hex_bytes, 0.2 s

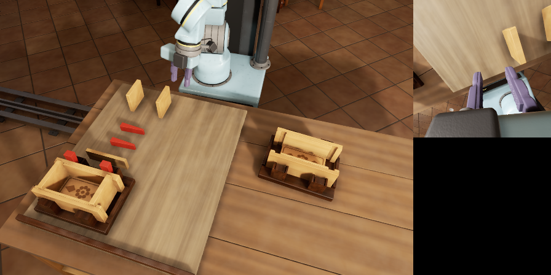R -60 535 632, -12 97 -19, -84 0 54, 34. Camera 689, 0 78 62, 100 0 0

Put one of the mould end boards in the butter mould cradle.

81AA038988798FA632858
